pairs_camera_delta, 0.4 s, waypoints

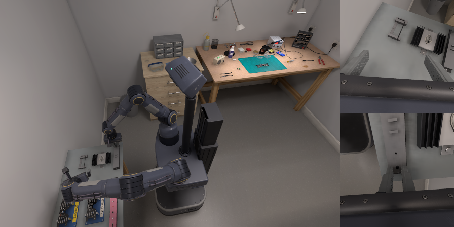R -393 232 1285, 1 65 76, -98 14 -11, 16. L -527 356 1016, -33 -1 94, 88 -36 31, 110. Base. Camera 1150, 0 -66 -75

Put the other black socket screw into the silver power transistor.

R: position x=+0 y=+1 z=+2 rotation rx=-0.1 ry=+0.0 rz=+0.1 grip=-16 | L: position x=+0 y=+0 z=+0 | base forward=+0 left=+0 turn_left=+0.0
